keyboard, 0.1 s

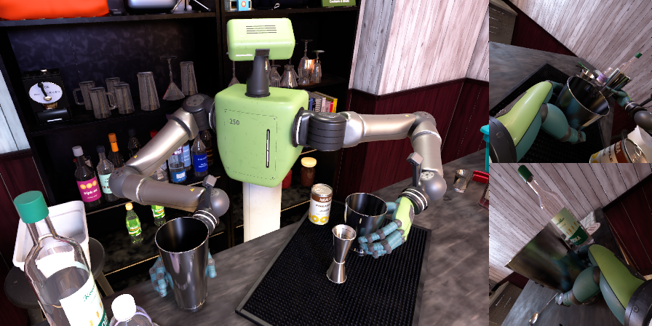R -120 483 421, 31 19 -93, -95 -1 -32, 82, tips 15 -2 124, 21 94 125, 4 96 125, -12 96 122, -28 98 106. L 262 482 561, -93 36 7, 8 2 100, 82, tips 15 2 124, 21 -94 125, 4 -96 125, -12 -96 122, -28 -98 106. Camera 1603, -1 48 88, 100 2 0

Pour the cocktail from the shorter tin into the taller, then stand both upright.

R> x10 thumb 0 2 0 index 0 -1 0 middle 0 -1 0 ring 0 -1 0 little 1 -1 1 L> x9 index 0 1 0 middle 0 1 0 ring 0 1 0 little 0 1 1
